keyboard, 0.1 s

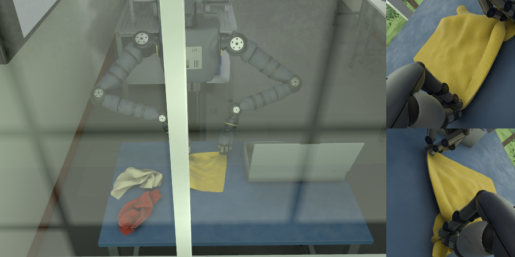R -60 1245 1441, 0 100 0, 84 0 -54, 0, tips 14 42 124, 23 47 125, 6 49 125, -10 43 56, -22 42 51. L 123 1244 1445, 0 100 0, 43 0 90, 0, tips 15 -37 125, 24 -47 125, 6 -45 124, -10 -43 56, -22 -42 51. Base. Camera 1272, -1 60 80, 100 2 0

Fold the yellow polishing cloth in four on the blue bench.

R> z3 thumb -1 -18 4 index 2 14 2 middle 0 12 3 ring 0 -1 3 little 0 -1 3 L> z3 thumb -1 17 4 index 1 -13 2 middle 1 -14 3 ring 0 1 2 little 0 1 3
